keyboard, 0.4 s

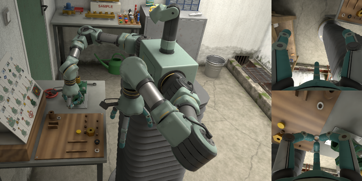R -288 881 1070, -1 100 0, 3 0 100, 16, tips 0 -16 132, 14 8 132, -14 8 132. L 26 602 626, 0 100 0, -73 0 68, 142, tips 0 82 147, 71 -41 147, -71 -41 147. Base. Camera 967, 5 57 82, 100 -9 0

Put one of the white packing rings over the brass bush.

R> r67 w63 e1 x15
